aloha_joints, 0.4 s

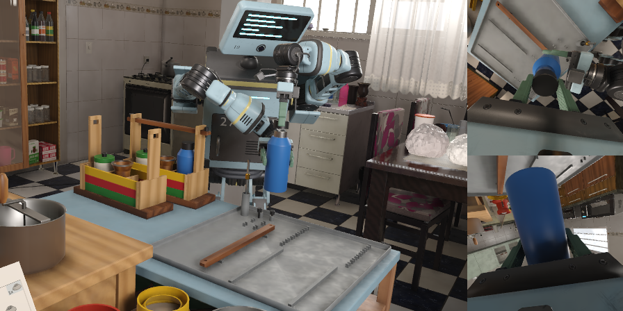R joints 129 -7 -120 95 -151 86 -58, 587 77 1018, 97 -1 -26, 1 100 0, 73. L joints 142 17 -102 74 111 -88 138, 572 79 1141, 14 -3 -99, -98 13 -14, 46. Torso joints 430. Base. Camera 2108 -152 1397, -97 6 -23, 4 100 7
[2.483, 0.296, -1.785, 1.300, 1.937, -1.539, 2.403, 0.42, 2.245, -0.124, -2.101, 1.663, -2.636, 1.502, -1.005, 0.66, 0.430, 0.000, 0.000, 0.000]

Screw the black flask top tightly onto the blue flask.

[2.467, 0.284, -1.788, 1.278, 1.930, -1.536, 2.393, 0.33, 2.245, -0.124, -2.100, 1.664, -2.636, 1.503, -1.005, 0.57, 0.430, 0.000, 0.000, 0.000]
